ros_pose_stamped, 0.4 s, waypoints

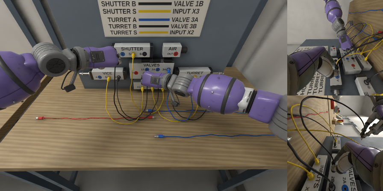R 676 -18 128, 83 12 -54, -1 98 20, 1, tips 15 36 124, 17 59 126, 7 45 62, -10 43 55. L 619 112 261, 83 -11 -55, 0 98 -20, 1, tips 15 -35 124, 16 -59 126, 6 -45 64, -10 -43 56. Base. Head 0 45. Camera 164 0 528, 71 0 -70, 0 -100 0
right_pose: {position: {x: 0.6762, y: -0.0179, z: 0.1282}, orientation: {x: 0.045, y: 0.877, z: 0.091, w: 0.469}}
right_gripper: {position: 0.0011}
right_thumb: {thumb_x: 0.0151, thumb_y: 0.0359, thumb_z: 0.1243}
right_index: {index_x: 0.0165, index_y: 0.0586, index_z: 0.1259}
right_middle: {middle_x: 0.0066, middle_y: 0.0454, middle_z: 0.0623}
right_ring: {ring_x: -0.0102, ring_y: 0.0434, ring_z: 0.0555}
left_pose: {position: {x: 0.6194, y: 0.1119, z: 0.2611}, orientation: {x: -0.049, y: 0.879, z: -0.086, w: 0.467}}
left_gripper: {position: 0.0015}
left_thumb: {thumb_x: 0.0146, thumb_y: -0.0352, thumb_z: 0.1243}
left_index: {index_x: 0.0157, index_y: -0.0587, index_z: 0.1260}
left_middle: {middle_x: 0.0065, middle_y: -0.0447, middle_z: 0.0637}
left_ring: {ring_x: -0.0104, ring_y: -0.0431, ring_z: 0.0562}
base: {forward: 0.0000, left: 0.0000, turn_left: 0.000}
head: {pan: 0.000, tilt: 0.780}

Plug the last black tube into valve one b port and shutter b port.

right_pose: {position: {x: 0.6761, y: -0.0178, z: 0.1281}, orientation: {x: 0.045, y: 0.878, z: 0.090, w: 0.468}}
right_gripper: {position: 0.0000}
right_thumb: {thumb_x: 0.0161, thumb_y: 0.0431, thumb_z: 0.1222}
right_index: {index_x: 0.0167, index_y: 0.0514, index_z: 0.1238}
right_middle: {middle_x: 0.0066, middle_y: 0.0444, middle_z: 0.0643}
right_ring: {ring_x: -0.0102, ring_y: 0.0424, ring_z: 0.0565}
left_pose: {position: {x: 0.6190, y: 0.1121, z: 0.2605}, orientation: {x: -0.049, y: 0.879, z: -0.086, w: 0.466}}
left_gripper: {position: 0.0006}
left_thumb: {thumb_x: 0.0156, thumb_y: -0.0425, thumb_z: 0.1222}
left_index: {index_x: 0.0168, index_y: -0.0508, index_z: 0.1238}
left_middle: {middle_x: 0.0064, middle_y: -0.0448, middle_z: 0.0641}
left_ring: {ring_x: -0.0099, ring_y: -0.0431, ring_z: 0.0568}
base: {forward: 0.0000, left: 0.0001, turn_left: 0.000}
